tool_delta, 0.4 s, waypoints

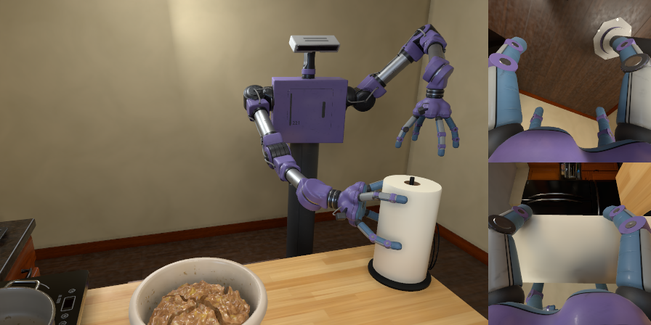R 448 461 942, 85 0 -53, 38 71 60, 175, tips 0 -100 180, 95 -2 182, -2 94 182, -93 1 183. L 708 371 1367, 0 100 0, -100 0 2, 195, tips 0 110 179, 110 0 179, 0 -110 179, -110 0 179. Camera 654, 0 31 95, 100 0 0

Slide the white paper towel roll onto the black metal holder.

R504504500500500500485t497517503i476513503m521482501r517478500 L500500500
